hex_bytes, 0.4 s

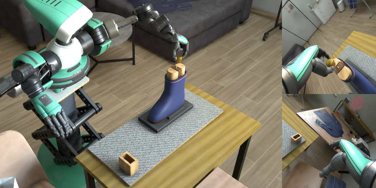R -307 862 890, 0 100 0, 80 0 -59, 96, tips 15 -12 123, 21 106 124, 4 106 125, -13 107 122, -28 104 102. L 187 896 1398, -1 100 -2, -90 -1 -43, 15, tips 15 -26 124, 16 -68 125, 6 -45 63, -10 -42 56, -22 -42 51. Camera 1239, 0 63 78, 100 0 0

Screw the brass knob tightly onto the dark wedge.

8018008008008008000008008008008008008008008008008008008008008008008358A58998097FF689FE9800800800800800800800800800800800800800800800
